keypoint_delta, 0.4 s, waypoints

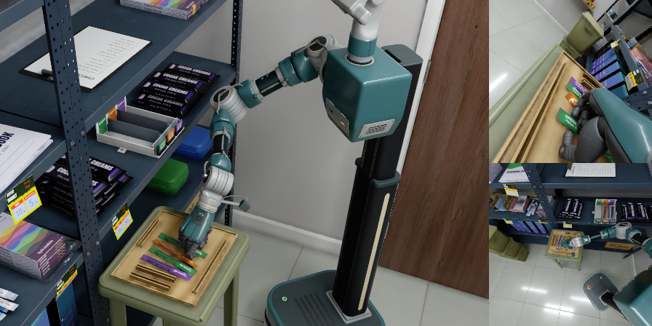R -75 1315 1275, -10 99 0, -45 -5 -89, 14, tips 17 27 107, 17 68 108, 6 43 74, -10 40 66, -21 39 59. Base. Camera 1536, 3 61 79, 100 -5 0

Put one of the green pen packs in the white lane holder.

R499503499499499496504500505t501505500i501494500m500500499r500500500l500500500 B500500500
